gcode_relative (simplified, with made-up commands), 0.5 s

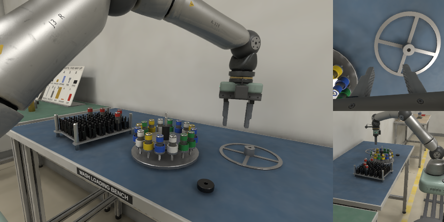R 606 -195 106, -1 0 -100, 31 -95 0, 51. Camera 63 -293 243, 82 53 -21, 55 -84 3

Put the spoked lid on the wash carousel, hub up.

G91 G1 X25.8 Y-39.0 Z-30.2
